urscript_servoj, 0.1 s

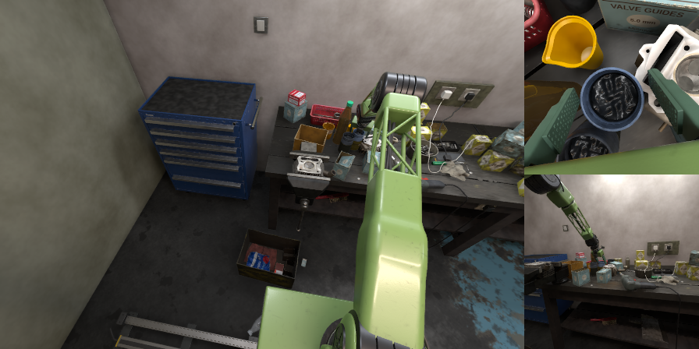R joints 9 73 62 -17 19 -154, 1187 -192 116, 44 -16 -88, -34 -94 0, 86. Torso joints 878. Base. Camera 16 207 995, 64 11 -76, 17 -99 0
servoj([0.1486, 1.2674, 1.0813, -0.2953, 0.3280, -2.6876])
rq_move(44)
set_torso([0.878])
set_base([0.000, 0.000, 0.0000])

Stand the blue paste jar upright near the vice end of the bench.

servoj([0.1483, 1.2768, 1.0764, -0.3009, 0.3215, -2.6816])
set_base([0.000, 0.000, -0.0001])
